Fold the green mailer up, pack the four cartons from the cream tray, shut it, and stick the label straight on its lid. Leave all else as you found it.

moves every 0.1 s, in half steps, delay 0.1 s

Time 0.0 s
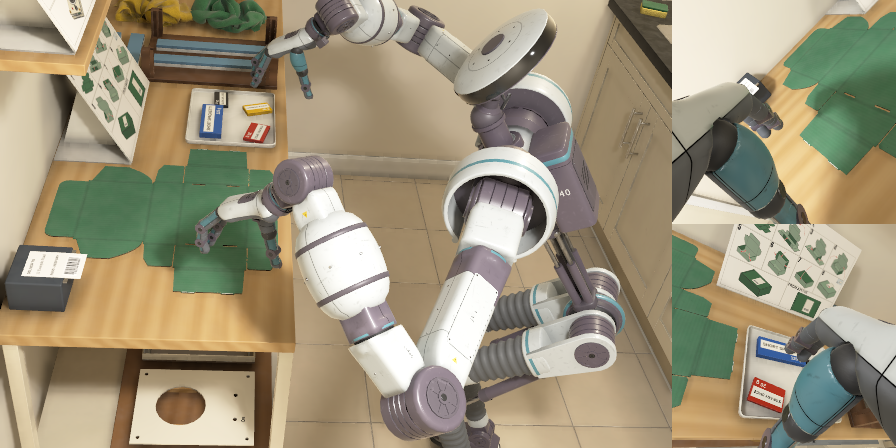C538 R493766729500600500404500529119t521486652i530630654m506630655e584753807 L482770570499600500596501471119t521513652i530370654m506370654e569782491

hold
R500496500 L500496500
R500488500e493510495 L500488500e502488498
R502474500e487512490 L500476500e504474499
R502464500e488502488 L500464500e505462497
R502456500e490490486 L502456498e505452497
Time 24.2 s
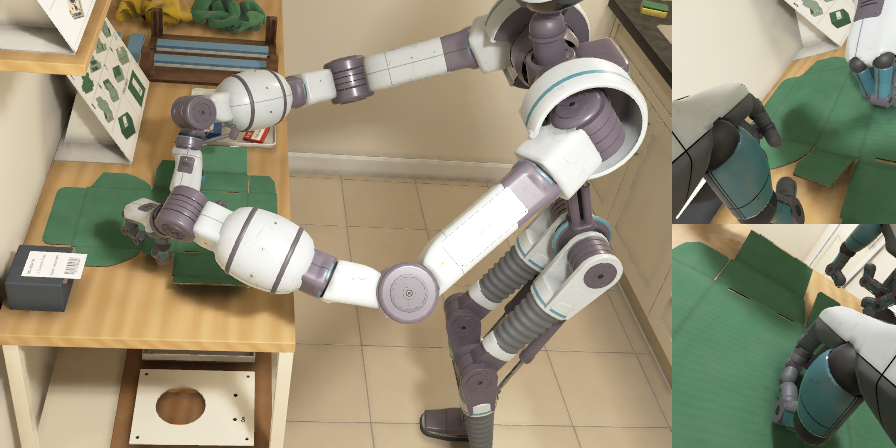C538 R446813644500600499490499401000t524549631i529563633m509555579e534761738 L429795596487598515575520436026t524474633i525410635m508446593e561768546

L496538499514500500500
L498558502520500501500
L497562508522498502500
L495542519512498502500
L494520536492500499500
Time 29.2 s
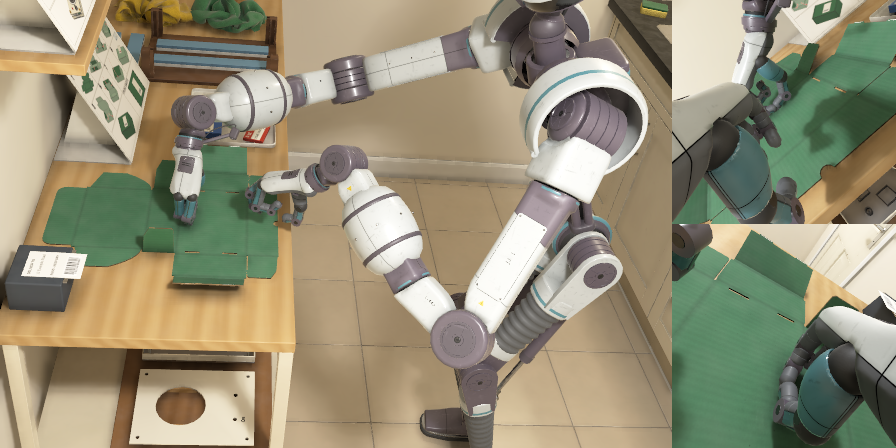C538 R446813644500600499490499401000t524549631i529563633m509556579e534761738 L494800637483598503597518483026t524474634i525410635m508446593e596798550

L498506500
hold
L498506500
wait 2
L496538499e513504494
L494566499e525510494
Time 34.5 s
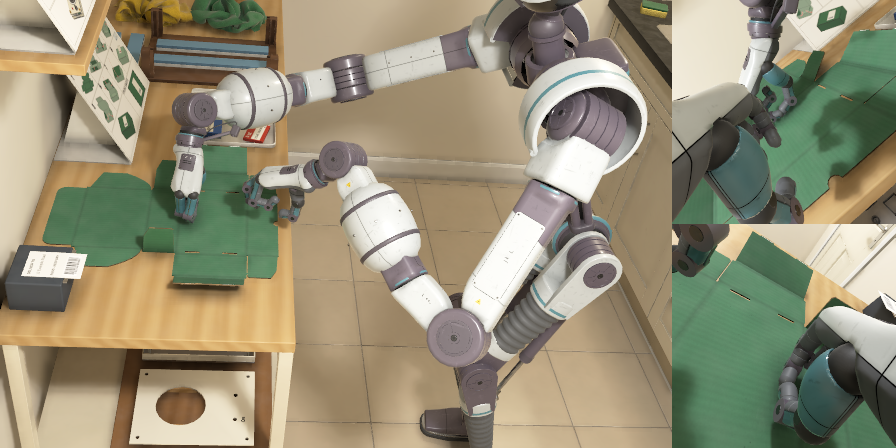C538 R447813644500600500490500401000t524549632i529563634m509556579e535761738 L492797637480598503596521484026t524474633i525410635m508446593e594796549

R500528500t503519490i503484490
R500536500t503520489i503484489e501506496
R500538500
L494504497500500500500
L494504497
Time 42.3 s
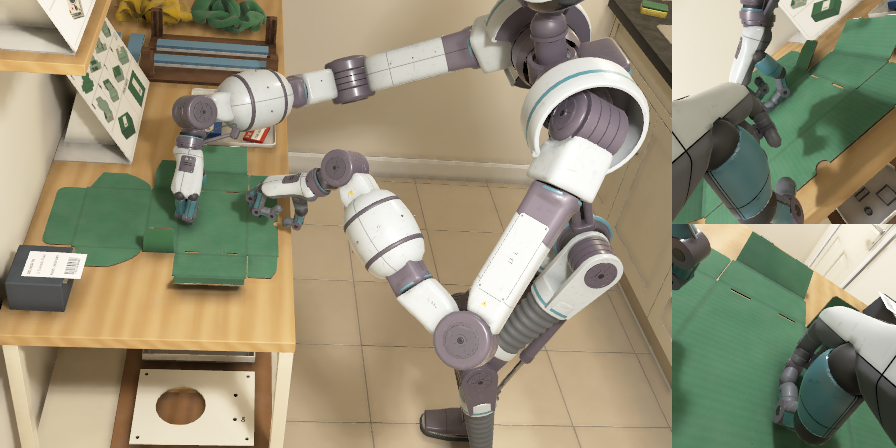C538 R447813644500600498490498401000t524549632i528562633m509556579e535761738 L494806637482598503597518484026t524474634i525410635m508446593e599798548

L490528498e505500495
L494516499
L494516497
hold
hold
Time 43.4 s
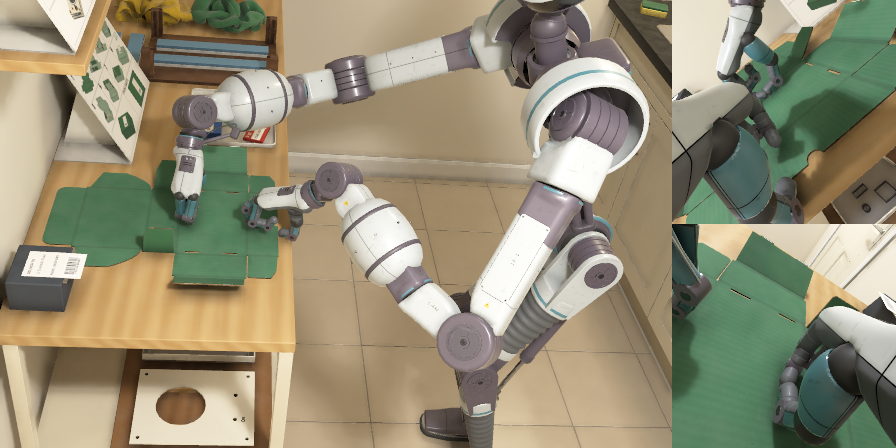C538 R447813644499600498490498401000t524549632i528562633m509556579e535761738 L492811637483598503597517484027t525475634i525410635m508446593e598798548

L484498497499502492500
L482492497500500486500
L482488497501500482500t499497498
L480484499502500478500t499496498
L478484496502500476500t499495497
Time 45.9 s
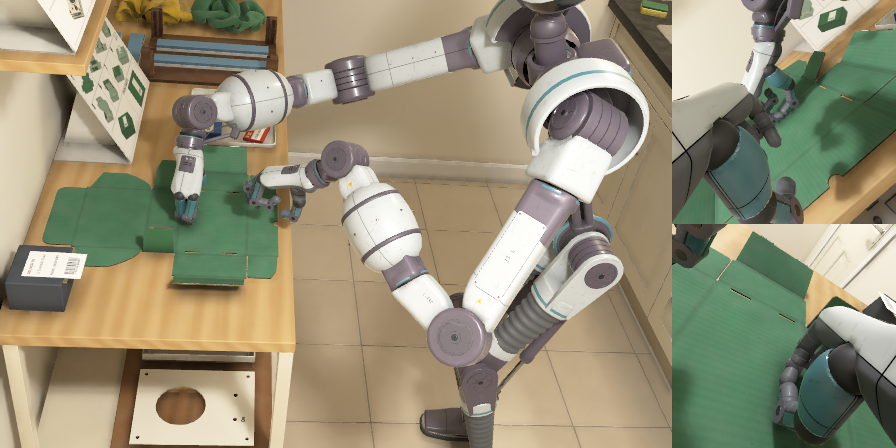C538 R447813644499600498490498401000t524549632i528562633m509556579e535761738 L492796637478598502596522484025t524474634i525410635m508446593e593795547

hold
hold
hold
L492506499
hold
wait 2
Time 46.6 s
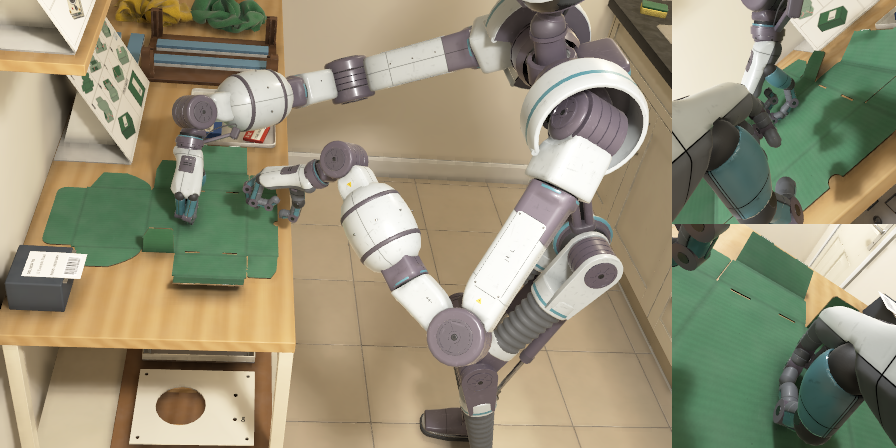C538 R447813644500600498490498401000t524549632i528562633m509556579e535761738 L492797637479598502596521484025t524474634i525410635m508446593e593795547

R500530502
R500514502
R500498502
R500488500
R500496500t504520489
R502512500t503518490i503484490 L502502500
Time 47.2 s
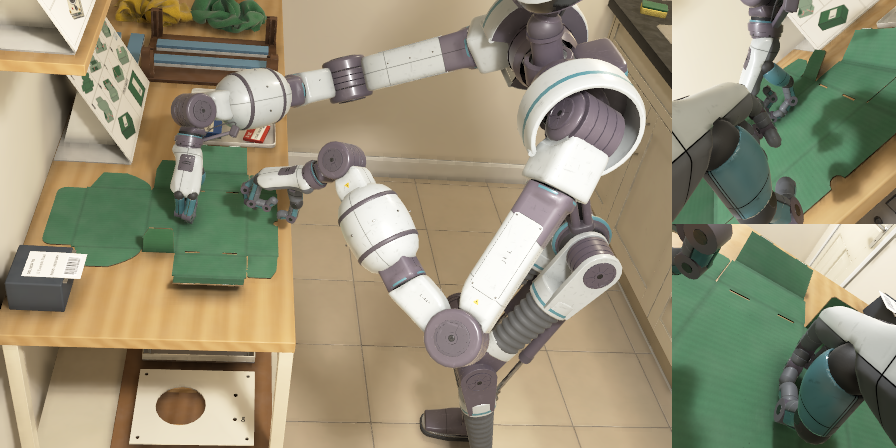C538 R446811644500600500490500401000t524550633i528563634m509556579e534760739 L491797637479598502596521484025t524474634i525410635m508446593e592795547

R502532500t503517490i503485490e503504496
R500534500t503516491i503486491m500499501
R502542500t504518490i503484490
R502552500t504520489i503483489
R500554502
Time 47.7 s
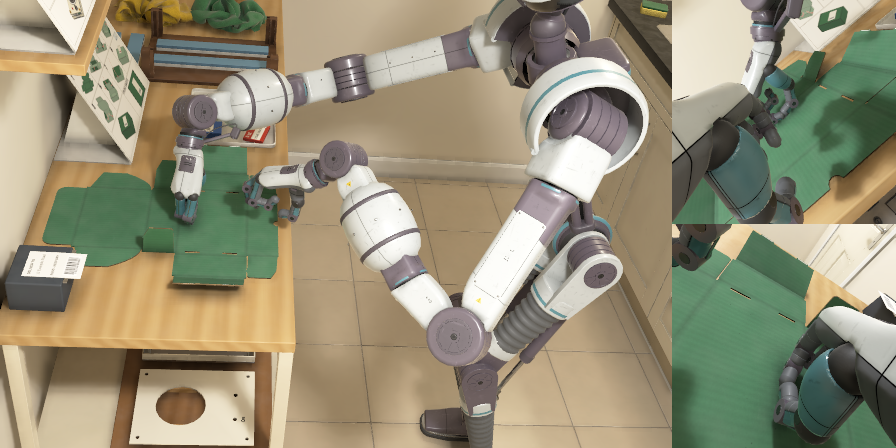C538 R447813644499600498490498401000t524549632i529563633m509555579e534760738 L492796637479598502596521484025t524474634i525410635m508446593e593794547

Rm500501499
hold
hold
hold
L498526498501500496500
L504550499501502492500
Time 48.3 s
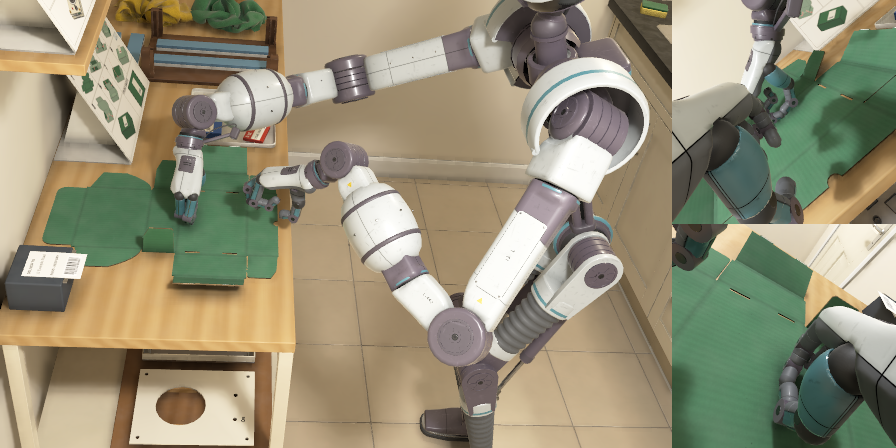C538 R447813644500600498490498401000t524549631i529563633m509556579e534761738 L492797637479598502596521484025t524474634i525410635m508446593e593795547

L504568499
L496564499501500496500
L492548499
L492528499
L494516499
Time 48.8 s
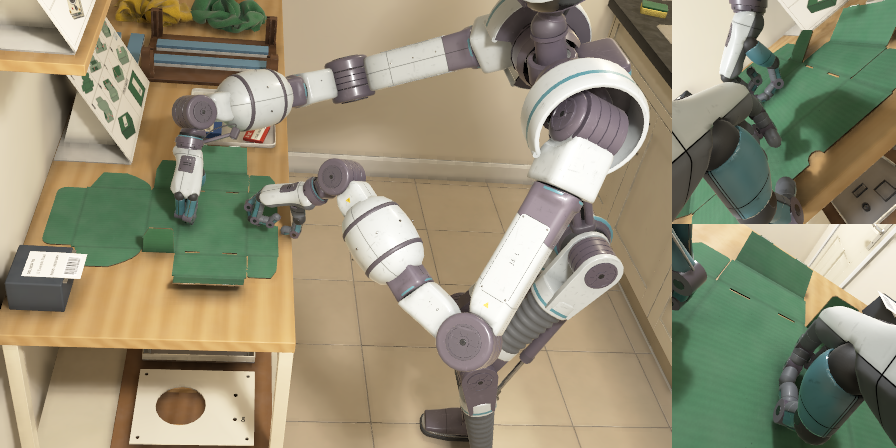C538 R447813644500600498490498401000t524549631i529563633m509556579e534761738 L494810637483598503597518483025t524474634i525410635m508446593e599798547

L494516499
hold
hold
L492510499t501501500
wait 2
L486508498t501501501
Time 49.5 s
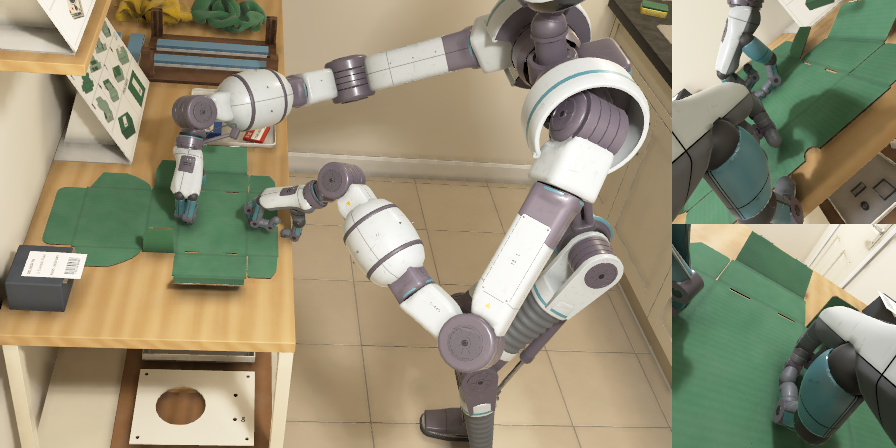C538 R447813644500600498490498401000t524549631i529563633m509556579e534761738 L494811637483598503597517483025t524473632i525410635m508446593e599798547

L480508497
L476508498e490494498
L478510498
Lt500500501
hold
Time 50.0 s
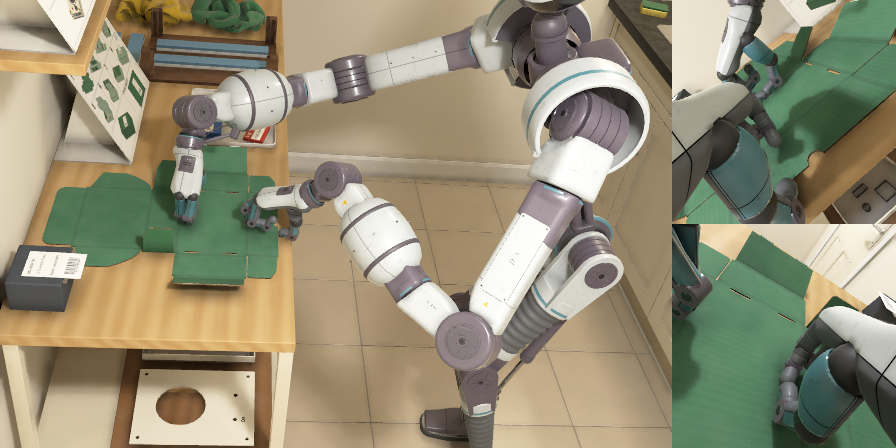C538 R447813644499600498490498401000t524549631i529563633m509556579e534760738 L492811637483599503597517483028t525476634i525410635m508446593e597797547

Lt500498500
Lt499498500
Lt499497500
L484512497
L482512497t499496499
L480510497500500500500
L480508497500500498500t499495499
L480506497500500498500
L482502497501500496500t498493498
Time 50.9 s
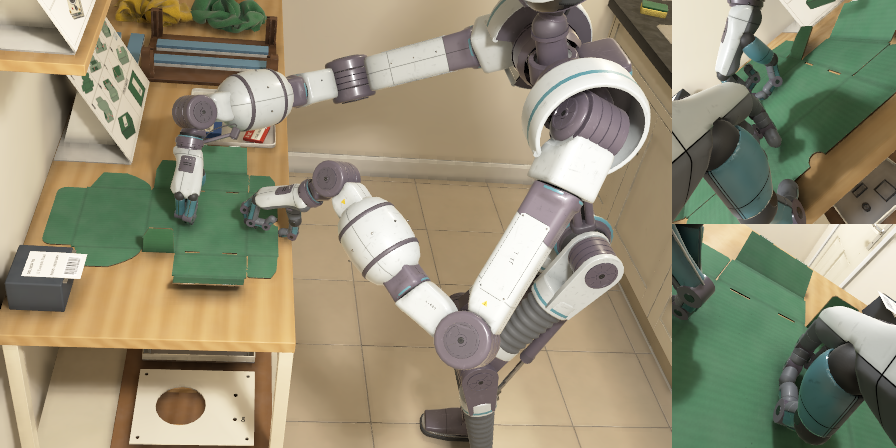C538 R447813644499600498490498401000t524549631i529563633m509556579e534761738 L491810637485599503597516483029t525477635i525410635m508446593e596797547

L482500497501500494500
L482496497501500492500t498492497
L482496497501500494500t498491496
L482500497501500496500t498490496
Lt498490495
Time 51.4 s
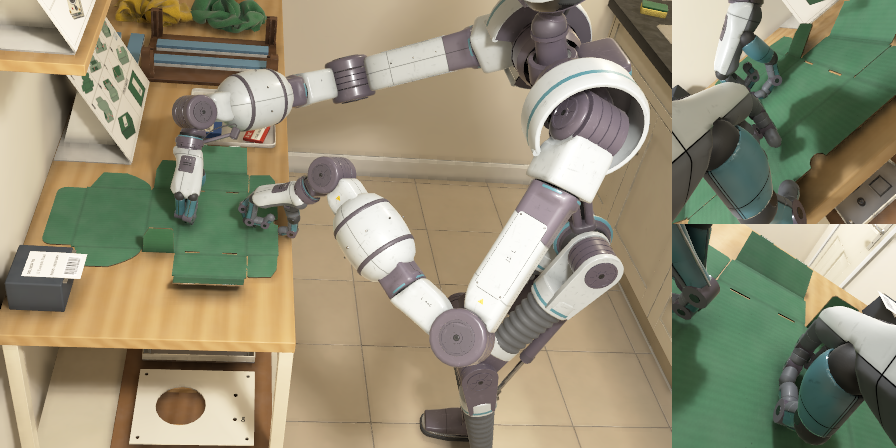C538 R447813644499600498490498401000t524549631i529563633m509556579e534760738 L491809637489599503598511483029t525477635i525410635m508446593e594796548

Lt497489495
hold
L482502499t497488495
L480498499501500494500t497488494
L478492498502500490500
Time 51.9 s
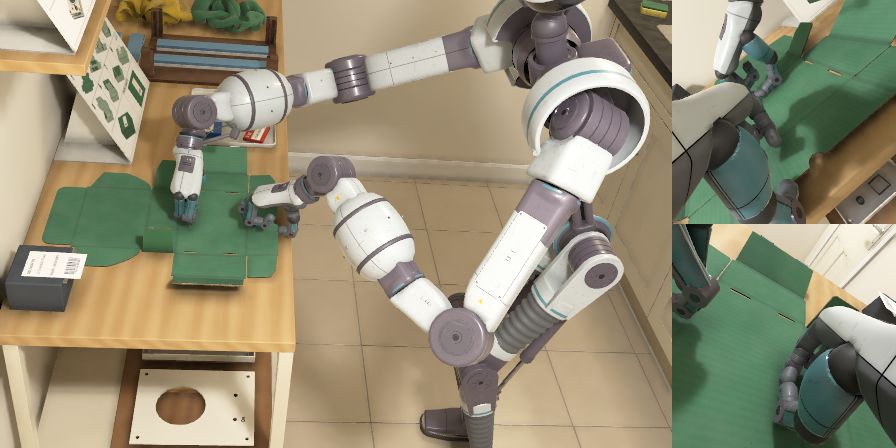C538 R446813644499600498490498401000t524549631i529563633m509556579e534760738 L491809637490599503598511483028t524476634i525410635m508446593e593796548

L476490498500500486500t498488494
L474490498501500484500t499488494
L470488497501500480500t499488494
L468488497502500476500
L464486498503500472500
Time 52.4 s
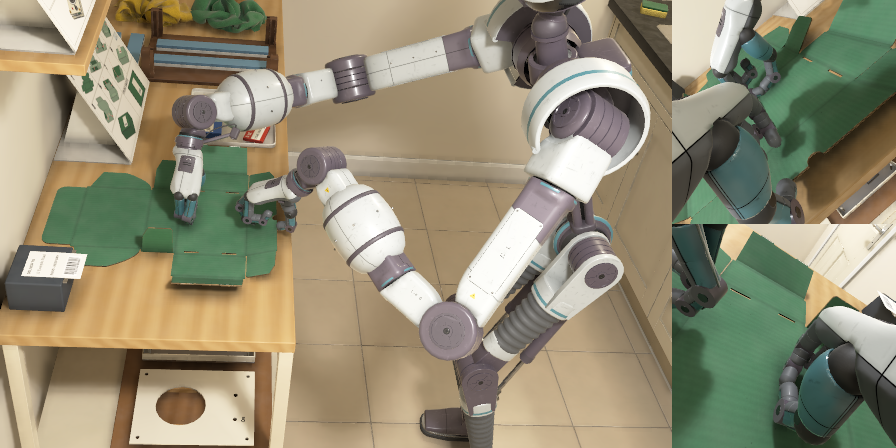C538 R446813644499600498490498401000t524549632i529563633m509556579e534760737 L491806637504600504599497484027t524475633i525410635m508446593e585793551

L462488498503500470500
L458488497503500472500t499488495
L458488497502500478500
L458490497
L458490497500500498500
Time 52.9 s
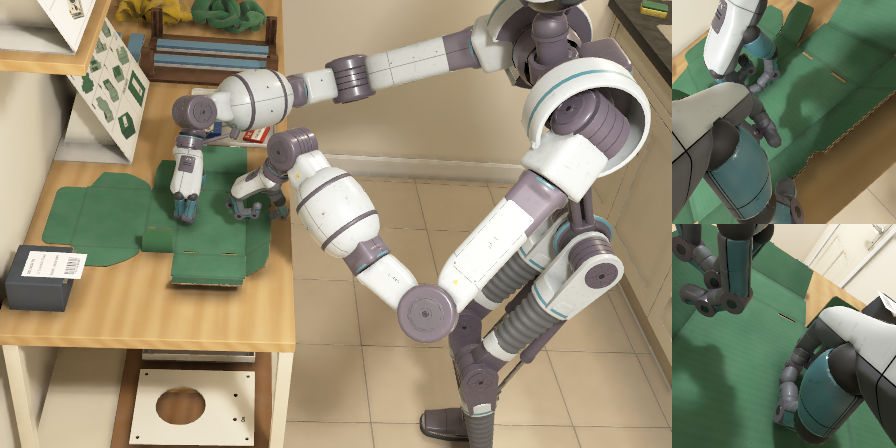C538 R446813644499600498490498401000t524549632i529563633m509556579e534760737 L487800637525597506596477483026t524474632i525410635m508446593e574787557

L458492497499500508500t499489497
L464492498499500516500t500491498
L492480501498500526500
L522470502499500532500t501498502
R504552503 L540482502498502536500t501507504
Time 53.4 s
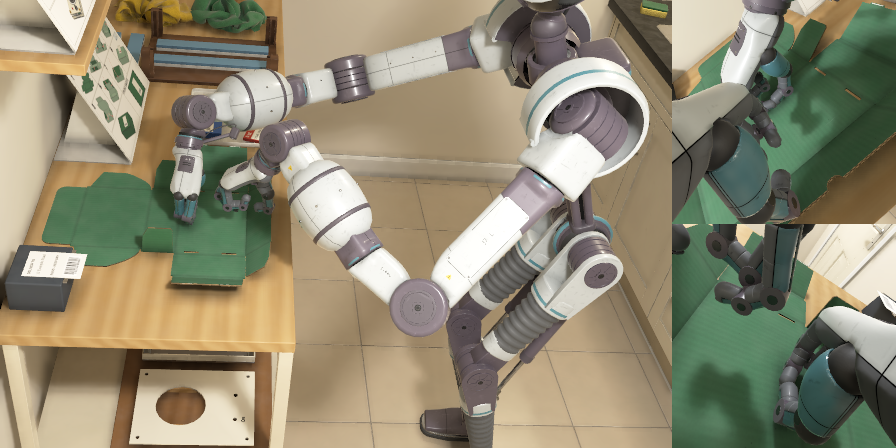C538 R446813644500600498490498401000t524549631i529563633m509556579e534760738 L482794637512599505598489484016t523464629i525410635m508446593e575787554

L540512500498500536500t501509504e570524457
L538532502496500536500t501507502e577528460
L534532501499500534500t500504501
L522524502498502522500
Lt500501500
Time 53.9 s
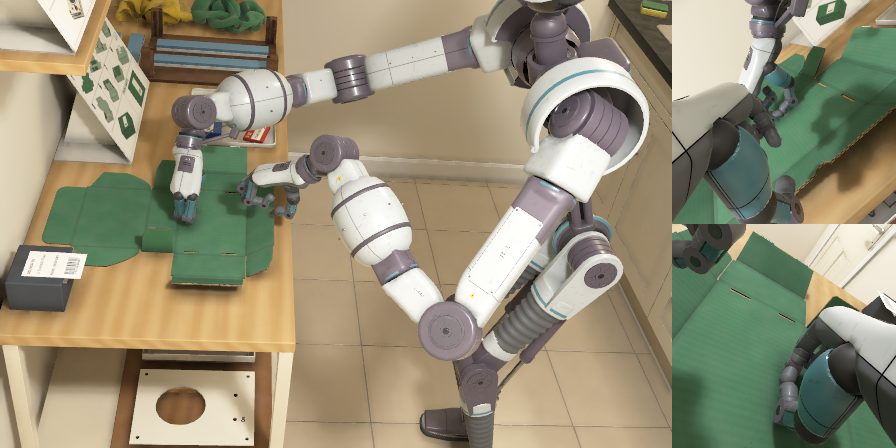C538 R446813644500600498490498401000t524549631i529563633m509556579e534760738 L491796637481598503597519484025t524473633i525410635m508446593e592793545

L494506499500500500500
hold
L494506499
L494516497499500504500
L496538497500502512500
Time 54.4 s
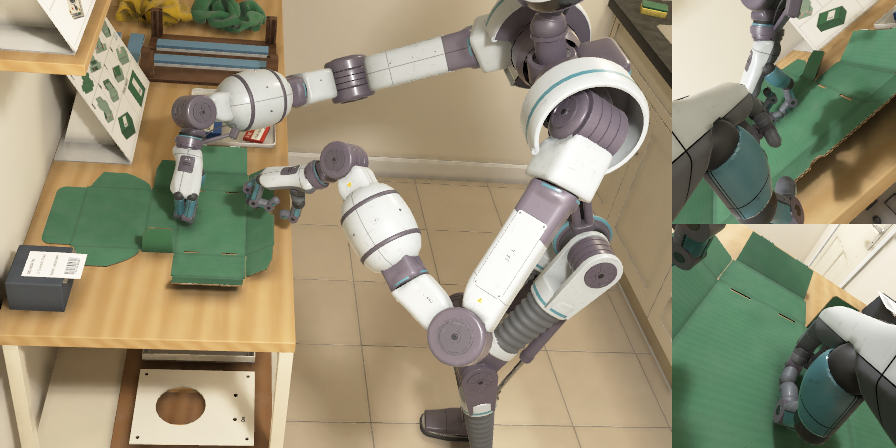C538 R446813644500600498490498401000t524549631i529563633m509556579e534760738 L492797637479598503596521483026t524474633i525410635m508446593e593794545

L496556497499502518500
L488558496499500520500
L474544496
L458526497501500492500
L454508497502500476500
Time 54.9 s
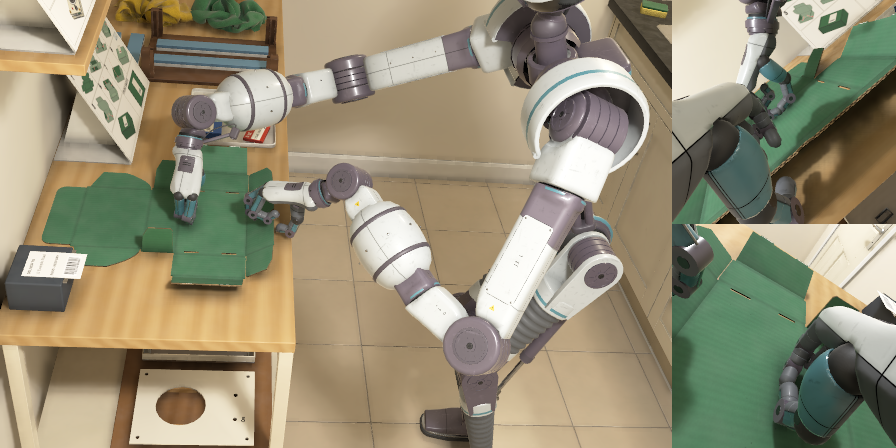C538 R446813644499600498490498401000t524549631i529563633m509556579e534760738 L489807636467594502593533483026t524474633i525410635m508446593e600797545

L464502496503500468500e436474510
L480502497501500468500
L484500497501500468500
L480496499502500474500
L472488497
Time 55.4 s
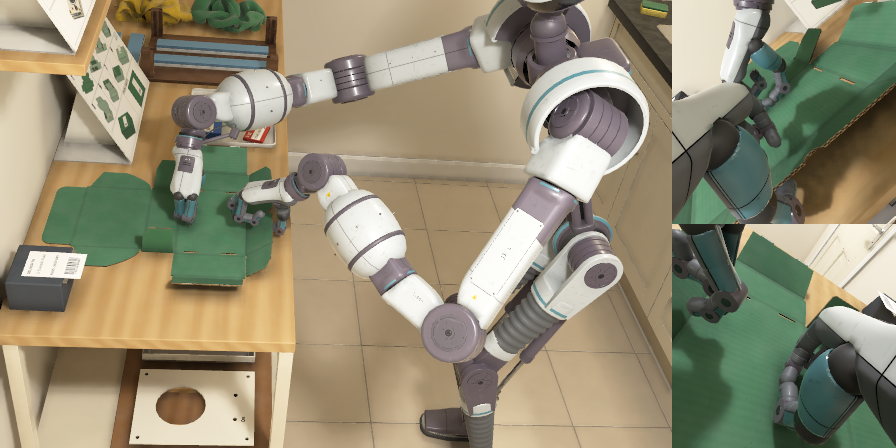C538 R446813644500600498490498401000t524549631i529563633m509556579e534760738 L485807636492600503598508483026t524474633i525410635m508446593e586792549

L466484497500500498500
L460484496499500504500
L462490494499496504500
L469494493499488504500
L473498494497482504500t499498500
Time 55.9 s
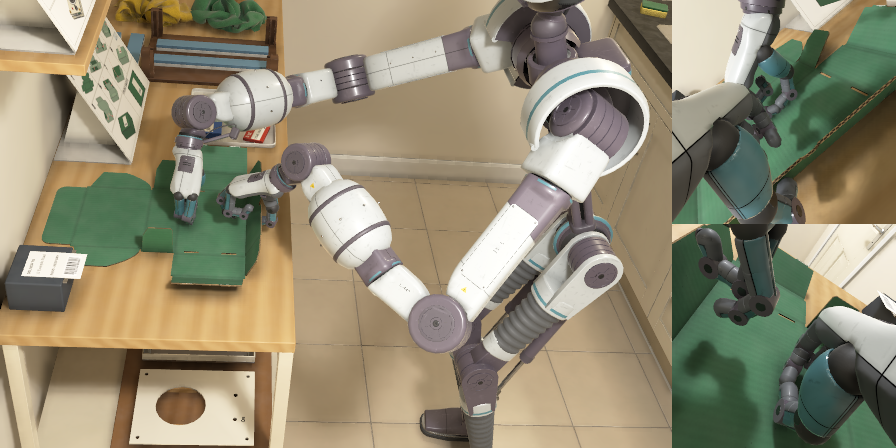C538 R446813644500600498490498401000t524549631i529563633m509556579e534760738 L478802636493600503599507485027t525475634i525410635m508446593e582790551

L475500492498478502500t498498499
L475502490498478502500
L475504490498478502500t498497499
L475504490496478499500t498497499
L473504490496478499500
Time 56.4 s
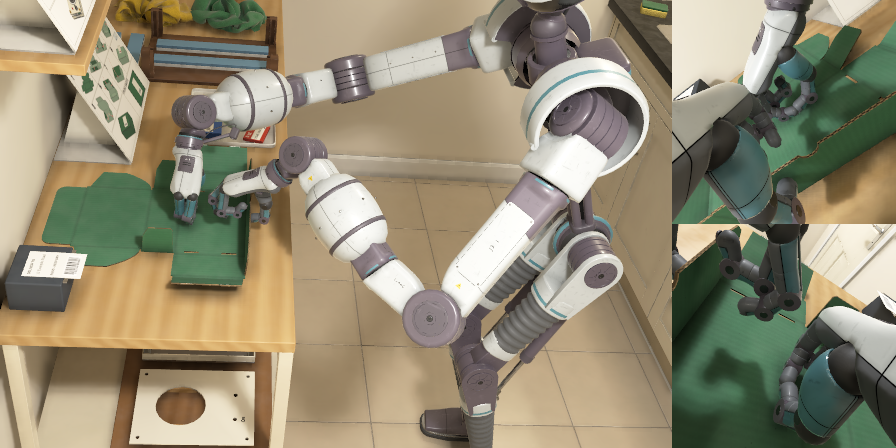C538 R446813644500600498490498401000t524549631i529563633m509556579e534760738 L474801634491600501600509503027t525475634i525410635m508446593e579792557

L473506490498478500500e482498521
L475508490498478500500t498497498
L475508490496478499500
L475508490496478499500t499496498
L473510490496474499500
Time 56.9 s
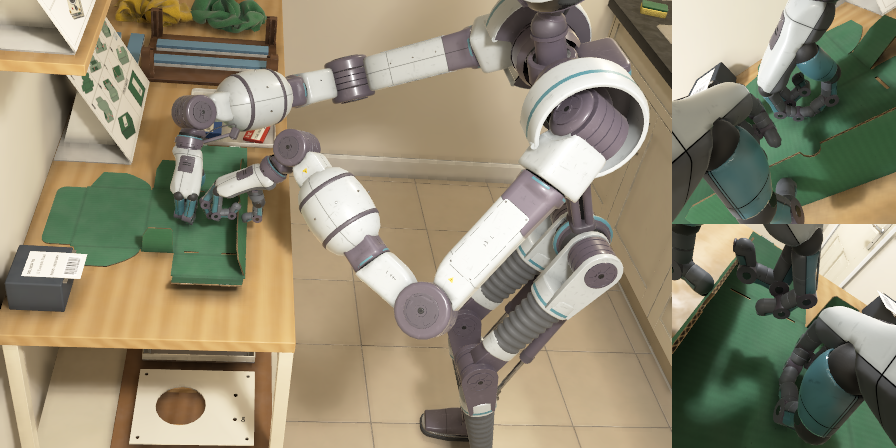C538 R446813644499600498490498401000t524549631i529563633m509556579e534760738 L470801632492600497597509521026t523474633i525410635m508446593e575792563

L470514487496466499500
L467520489496460501500
L468524487496460501500
L479520493
L494508499498506500500t502497500e502496488
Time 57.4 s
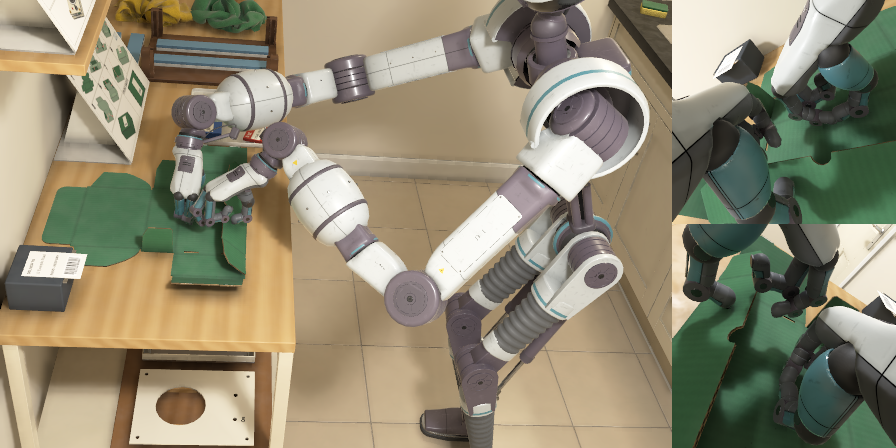C538 R446813644499600498490498401000t524549631i529563633m509556579e534760737 L465803630493600493587509548026t521474633i525410635m508446593e571793573

Rt504520490 L506500503500530500500t504497500e513494458
L515492505502540500500
L527482506502530498500t503499500
L538466506503512496500
L540462502501490494500
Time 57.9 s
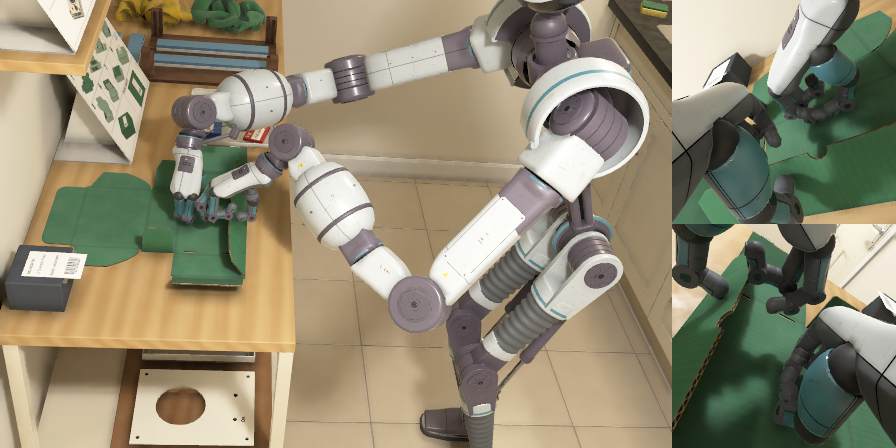C538 R446813644500600498490498401000t524549631i529563633m509556579e534760738 L471799631492600495596509528024t524472633i525410635m508446593e574792564

L537466496497472493500
L535472483497474493500t501500501
L542472468497492491500t500501501e503496480
L543480458499514492500e520494449
L535488457501530494500t499501500e533492432
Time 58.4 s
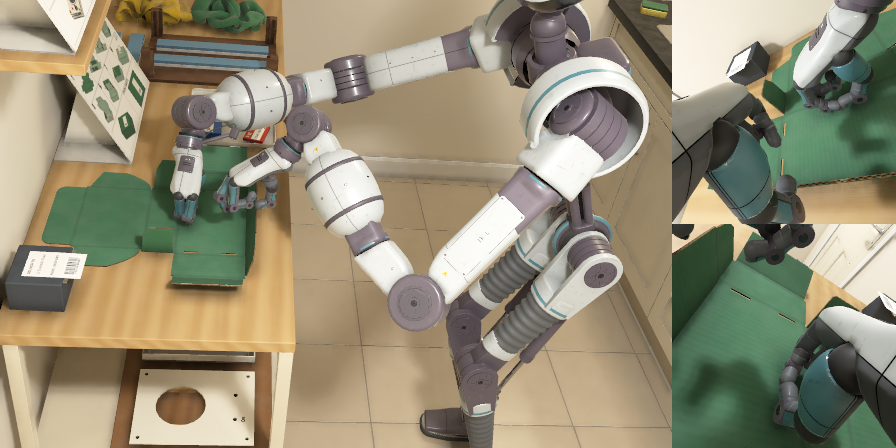C538 R446813644500600498490498401000t524549631i529563633m509556579e534760738 L482790628497600494592505539025t525473633i525410635m508446593e575791562

L528496462505538495500e542494428
R504548503 L524496463505540497500t499501500
R504546503 L524500463505542497500
R504542501 L522498463505542497500
R504540501 L524496463507542495500
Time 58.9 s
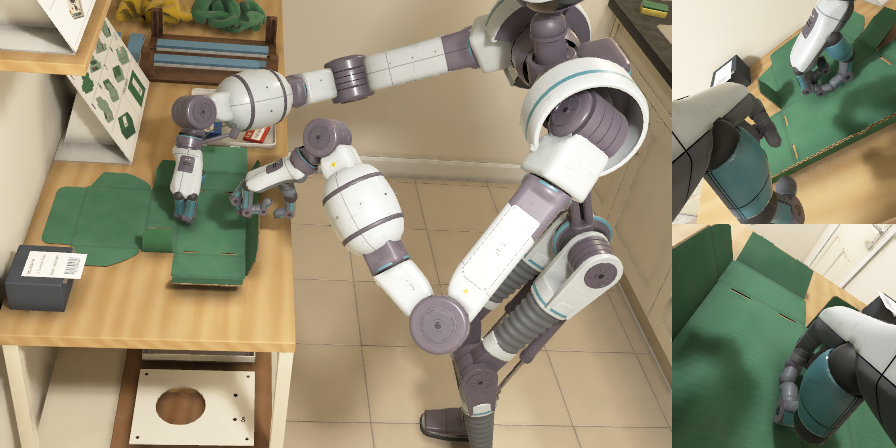C538 R446813644500600498490498401000t524549631i529563633m509556579e534760738 L491787619498600496600502506026t524474633i525410635m508446593e586789544

R504536501 L524498463507540495500
L519498471505532497500
hold
L501504496502506498500
R504536503
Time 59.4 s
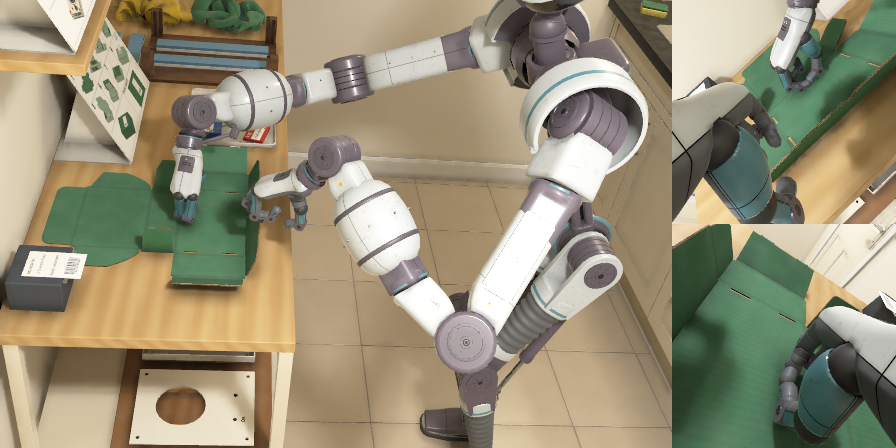C538 R446813644500600498490498401000t524549632i529563633m509556579e534760738 L496786613500600499598500481026t524474633i525410635m508446593e592785534

hold
hold
hold
hold
L498506500
hold
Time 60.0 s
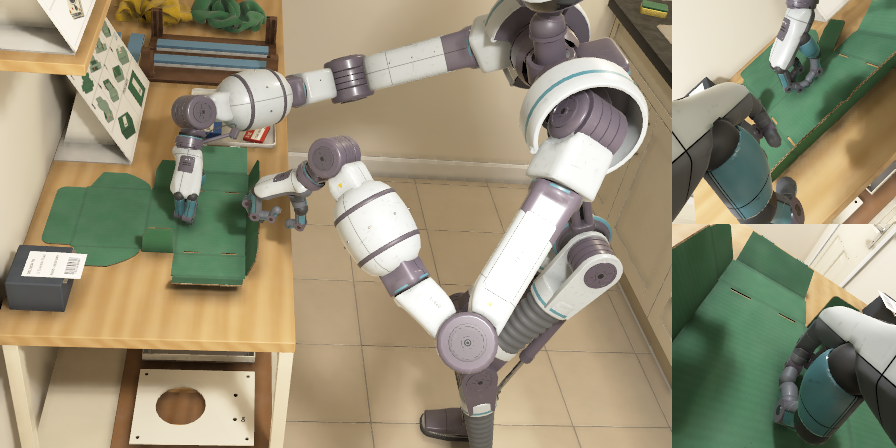C538 R446813644500600498490498401000t524549632i529563633m509556579e534760738 L496786613500600500598500480026t524474633i525410635m508446593e593785534

L496506499
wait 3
Lt500502504i498496506
Lt500512515i497484516
Lt502528519i497470517
Lt498534513i499472510
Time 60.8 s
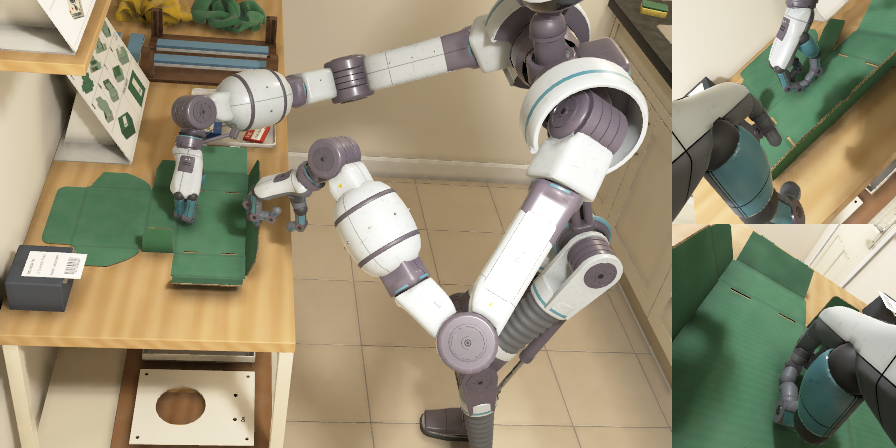C538 R446813644500600498490498401000t524549632i529563633m509556579e534760738 L496786613500600500598500480048t525487648i522391652m508446593e593786534

Lt498527503i500479501
Ri503484490 Lt497513499i500491499
Rt503519489i503485490 Lt498505499
Rt503518489
L498504498t499494501i500502500
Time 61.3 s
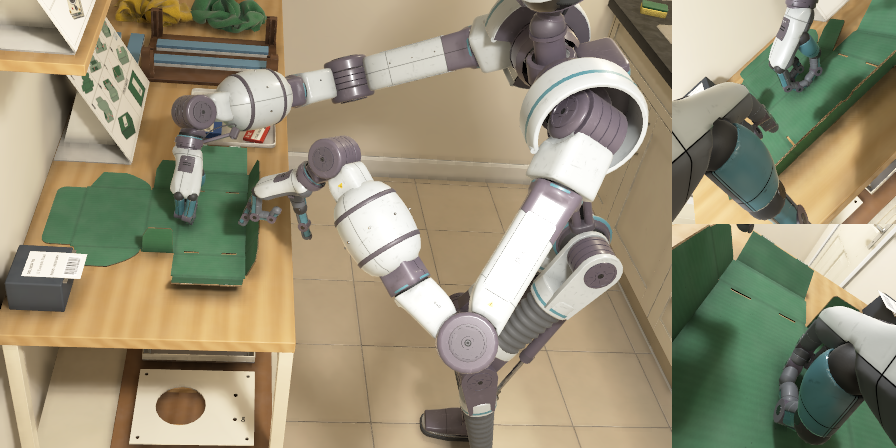C538 R446813644500600498490498401000t524550631i529563633m509556579e534760738 L496786613500600500598500480085t521514652i522370653m508446593e593786534

Rt504519490 L510504485502500502500t500490501i500505501
L523506471501500506500t500489501i500507502
L530508462501500506500t500490500i500509501
L530510462501500506500t500490500i500510501
Rt504520490i503483490 L530510464503500507500t500490500i500510500
